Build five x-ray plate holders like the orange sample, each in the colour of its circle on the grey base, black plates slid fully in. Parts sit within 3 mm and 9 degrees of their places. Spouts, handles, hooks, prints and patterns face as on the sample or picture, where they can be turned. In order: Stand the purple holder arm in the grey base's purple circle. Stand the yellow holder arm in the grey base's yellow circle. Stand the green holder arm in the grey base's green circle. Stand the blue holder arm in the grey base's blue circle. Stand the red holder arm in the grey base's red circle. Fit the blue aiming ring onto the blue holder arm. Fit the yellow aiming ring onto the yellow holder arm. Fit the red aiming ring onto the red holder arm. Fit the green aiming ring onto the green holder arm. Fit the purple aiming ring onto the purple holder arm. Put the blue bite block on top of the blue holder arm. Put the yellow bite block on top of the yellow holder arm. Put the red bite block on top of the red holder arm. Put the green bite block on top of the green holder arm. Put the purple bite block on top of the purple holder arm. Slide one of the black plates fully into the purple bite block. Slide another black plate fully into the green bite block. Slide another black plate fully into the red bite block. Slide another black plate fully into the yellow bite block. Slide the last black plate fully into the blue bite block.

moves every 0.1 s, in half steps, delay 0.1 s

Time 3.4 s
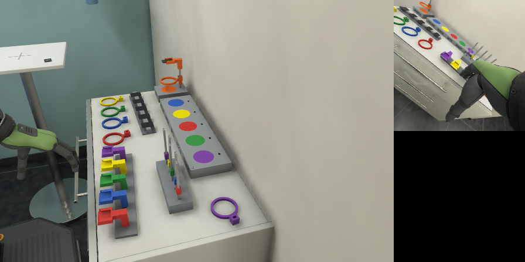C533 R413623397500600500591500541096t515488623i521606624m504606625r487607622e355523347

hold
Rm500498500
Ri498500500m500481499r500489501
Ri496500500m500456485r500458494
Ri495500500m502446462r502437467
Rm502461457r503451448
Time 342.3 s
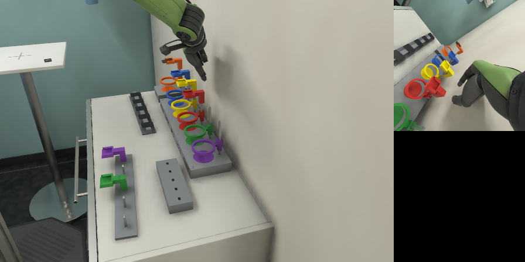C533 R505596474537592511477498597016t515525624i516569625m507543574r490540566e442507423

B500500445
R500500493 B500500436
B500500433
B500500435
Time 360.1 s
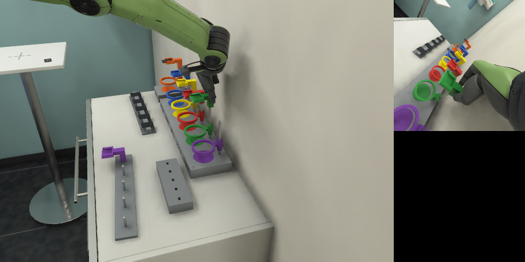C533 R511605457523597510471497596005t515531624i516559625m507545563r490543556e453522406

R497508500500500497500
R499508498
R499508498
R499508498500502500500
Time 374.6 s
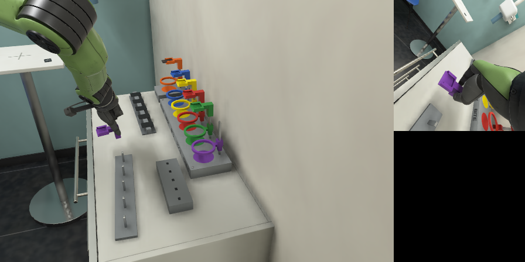C533 R441629451528596510465500594005t515532624i516560625m507544564r490542556e449530375

hold
hold
hold
R512500499500494503500t502512497i501490497m500501499r499501500
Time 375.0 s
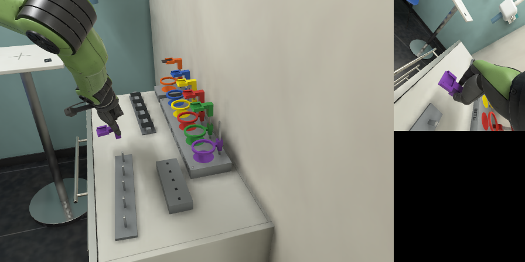C533 R441629451528596510466500594005t515532624i516560625m507544564r490542556e449530375

R524498500497488507500
R536496502495484511500
R544492501494482512500
R549488497493484515500
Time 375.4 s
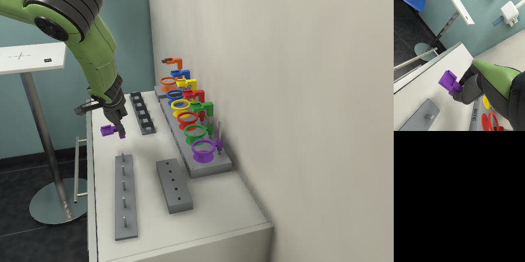C533 R446629451522597510459500591005t515532624i516560625m507545563r489543556e452525380

R551484496493486517500
R554480494493490517500
R558474492494494516500
R564468487493496515500
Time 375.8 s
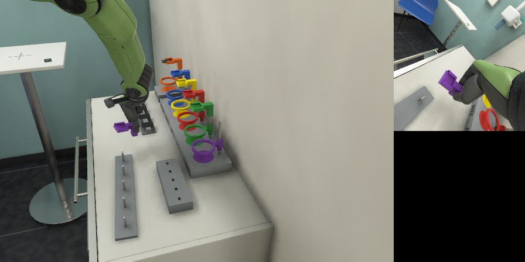C533 R457626451510599507449499586005t515532624i516560625m507545563r489543556e455518390

R572462481495500513500
R583456479499504508500
R589452477500506503500
R591452476502508499500
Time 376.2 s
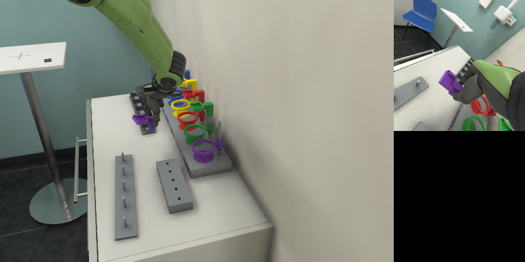C533 R472618447500600504449497586005t515532624i516560625m507545563r489543556e455515394

R591454476503510493500
R591456476505512489500
R589456477507514485500
R589456477509514482500
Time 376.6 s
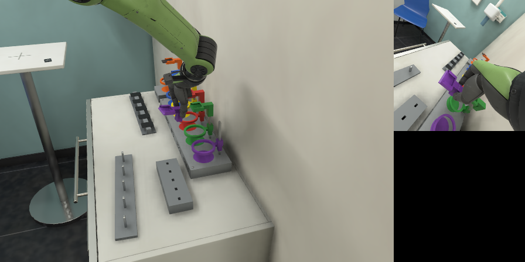C533 R495606441505600507457496590005t515532624i516560625m507545563r489543556e455515393

R584458478508514480500
R577468478507516478500
R567480480507514478500
R541498489506510484500
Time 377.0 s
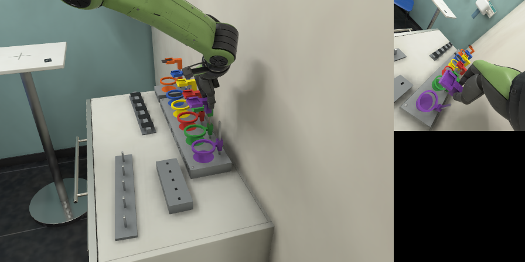C533 R511598437519598511465497594005t515532624i516560625m507545563r489543556e455516391

R515514497505508489500
R500514500
hold
R498500501499500498500
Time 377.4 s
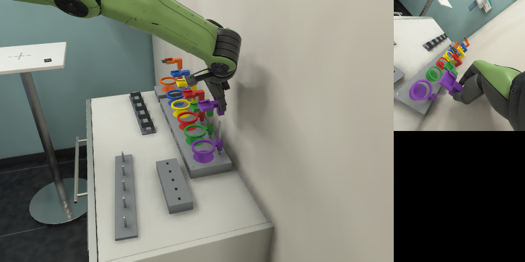C533 R517600435528595513470496595005t515532624i516560625m507545563r489543556e454519389

hold
hold
hold
R498508501
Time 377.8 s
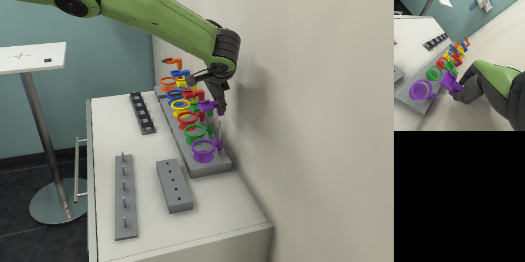C533 R517600435528595512470496595005t515532624i516560625m507545563r489543556e454519389

R498520501e499520498
R499526498e500528500
R500520500e500522500
hold
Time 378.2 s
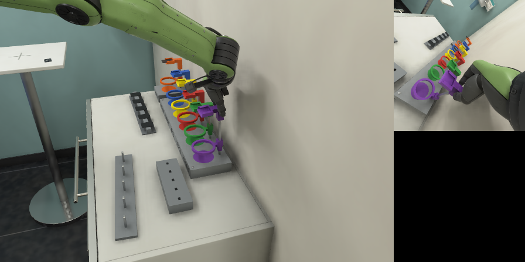C533 R517604435528595512470496595005t515532624i516560625m507545563r489543556e454522389

hold
hold
hold
hold
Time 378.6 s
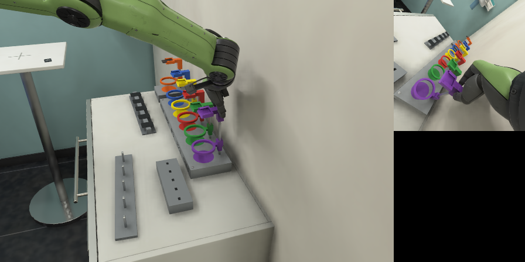C533 R517604436528595512470496595005t515532624i516560625m507545563r489543556e454523389

Rt501511497i502488496
hold
hold
Rt501516495i503483494
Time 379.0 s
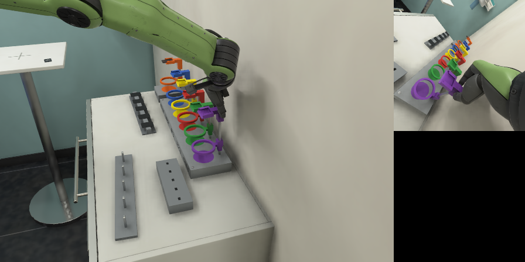C533 R517605436528595512470496595005t515532624i516560625m507545563r489543556e454523389

R500500500500502500500t501517494i503482493
R500504500t501518494i502481493
R500506500499502498500
R500506500499502498500t503518494
